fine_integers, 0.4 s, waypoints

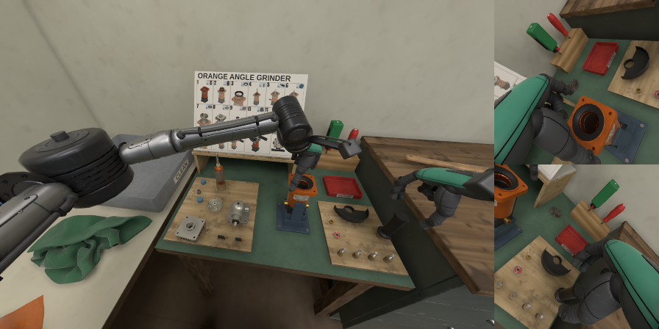R 377 -365 204, -1 0 -100, 100 4 -1, 60, tips 15 9 125, 24 84 125, 6 84 126, -10 40 66, -22 39 59. L 490 -158 196, -2 0 -100, -74 68 1, 71, tips 15 12 123, 15 -105 124, 6 -44 75, -9 -40 66, -22 -39 59. Base. Head 0 31. Camera 153 0 517, 77 0 -64, 0 -100 0
37748,-36541,20419,-21757,-22603,65,5983,1493,909,12452,2365,8392,12534,614,8391,12569,-980,4043,6610,-2166,3927,5937,48994,-15775,19566,12542,-28582,-115,7133,1464,1185,12294,1522,-10505,12392,588,-4392,7494,-950,-4013,6573,-2158,-3895,5915,0,0,0,2,5489

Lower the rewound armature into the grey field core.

37749,-36526,20427,-21758,-22604,67,6036,1503,885,12449,2370,8381,12533,617,8403,12570,-983,4033,6538,-2146,3930,5945,51295,-11310,21494,13244,-28363,-34,4812,1533,-559,12446,1523,-9121,12535,586,-4390,7483,-950,-4013,6585,-2131,-3901,5866,0,17,2,10,5491
